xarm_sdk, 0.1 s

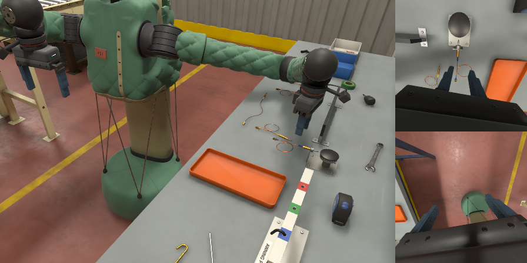R 629 127 246, 0 0 -100, 0 -100 0, 110. L 383 833 122, -1 0 -100, 94 -34 0, 35. Camera 1188 760 638, -77 -26 -59, -33 94 2
right.set_servo_cartesian([629.0, 126.6, 245.6, 179.9, 0.1, 0.0])
right.set_gripper_position(850)
left.set_servo_cartesian([382.8, 832.6, 121.6, -179.8, 0.2, 70.3])
left.set_gripper_position(271)

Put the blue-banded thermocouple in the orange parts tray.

right.set_servo_cartesian([629.0, 127.0, 245.4, 179.9, 0.1, 0.0])
left.set_servo_cartesian([376.0, 852.5, 101.4, -180.1, 0.0, 78.8])
